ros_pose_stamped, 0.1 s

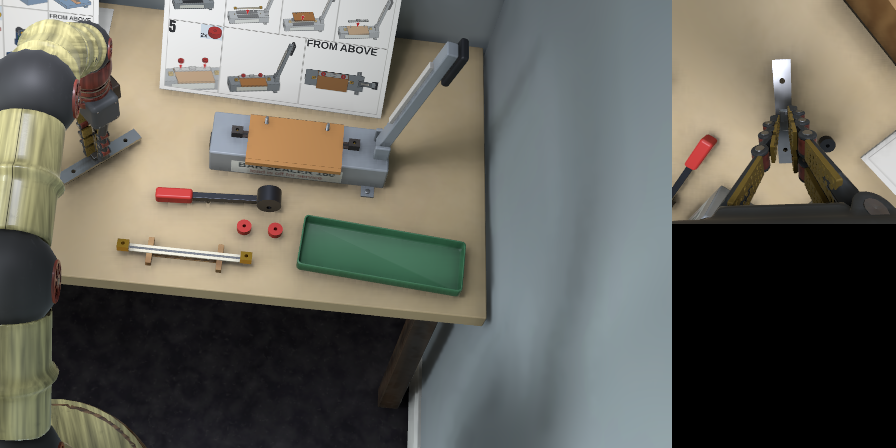R 688 -210 41, -1 0 -100, 92 39 -1, 11. Camera -391 -116 1665, 44 -24 -86, -30 -95 11
pose: {position: {x: 0.6878, y: -0.2105, z: 0.0410}, orientation: {x: -0.553, y: -0.833, z: 0.002, w: 0.004}}
gripper: {position: 0.0114}

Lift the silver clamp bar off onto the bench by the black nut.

pose: {position: {x: 0.6879, y: -0.2100, z: 0.0294}, orientation: {x: -0.547, y: -0.837, z: 0.003, w: 0.004}}
gripper: {position: 0.0065}
